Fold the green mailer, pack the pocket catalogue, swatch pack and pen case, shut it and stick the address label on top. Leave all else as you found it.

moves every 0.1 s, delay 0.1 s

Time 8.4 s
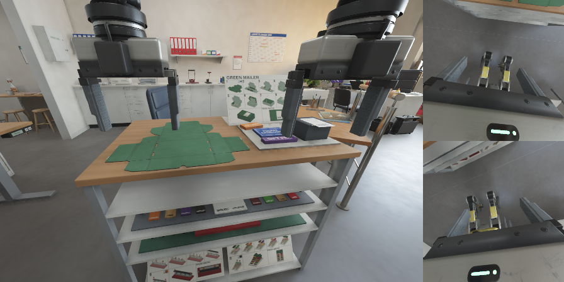C525 R545522309500600500600500504110e599484264 L469521314500600500600500504110e415480268 E497525

hold
R500499500 L500499500
R500495500e500495500 L500495500e500495500
R500489500e500489500 L500489500e500489500
R500484500e500483500 L500484500e500483500
R500480500e500480500 L500480500e500480500
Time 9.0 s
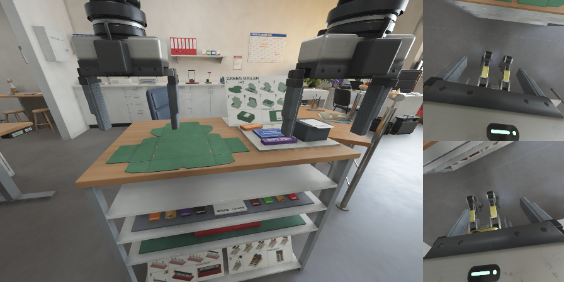C525 R545522309500600500600500504110e599484264 L469521314500600500600500504110e415480268 E497525

R500476500e499478500 L500476500e501479500
R500474500e498478500 L500474500e502479500
R500477500e499479500 L500477500e501479500
R500479500e500480500 L500480500e500479500
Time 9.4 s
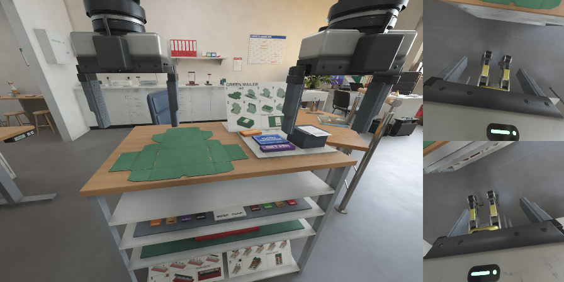C525 R545520309500600500600500504110e598483264 L469519314500600500600500504110e416479267 E497525

R500480500e500480500 L500480500e500480500
R500481500e500481500 L500481500e500480500
R500482500e501481500 L500482500e499481500
R500481500e500480500 L500481500e499480500
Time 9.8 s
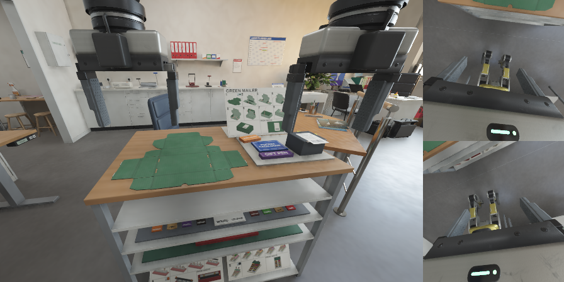C525 R545520309500600500600500504110e598484264 L469519314500600500600500504110e416480267 E497525

R500479500e500479500 L500479500e500480500
R500479500e500480500 L500479500e500480500
R500481500e500480500 L500481500e500480500
R500481500e500480500 L500481500e500480500
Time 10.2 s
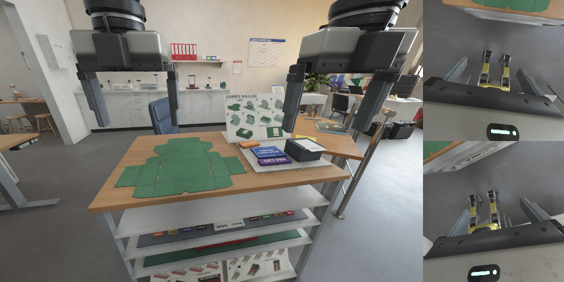C525 R545520309500600500600500504110e598483264 L469519314500600500600500504110e416479267 E497525

R500480500e500480500 L500480500e500480500
R500479500e500480500 L500479500e500480500
R500480500e500480500 L500480500e500480500
R500480500e500480500 L500481500e500480500
